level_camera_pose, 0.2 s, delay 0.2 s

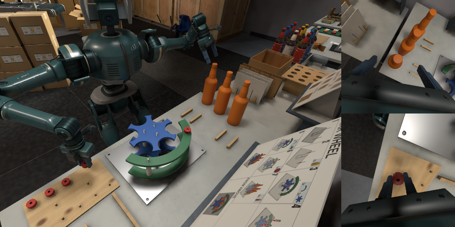R -331 656 428, 0 100 0, 98 0 -20, 29. L 252 421 983, 45 85 -27, -51 0 -86, 110. Base. Camera 724, 2 65 76, 100 -3 0
R417664357500600500598500480029 L563605496545585473449500414110 B500500500

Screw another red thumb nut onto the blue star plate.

R436651364500600500597500524000
